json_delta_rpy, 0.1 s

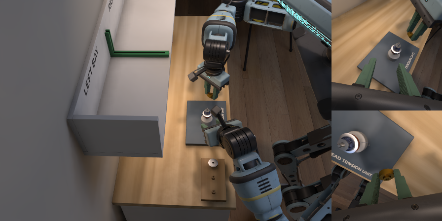R 473 -117 76, 1 1 -100, 67 -74 0, 28. L 490 61 123, 27 -74 -62, -94 -34 -1, 42. Base. Camera 582 700 1020, 5 -62 -78, -100 -1 -6

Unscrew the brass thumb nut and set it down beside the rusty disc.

{"right": {"position": {"x": -1.4, "y": -0.1, "z": 0.8}, "rotation": {"roll": 2.2, "pitch": -2.4, "yaw": -0.2}, "grip": 0.00}}
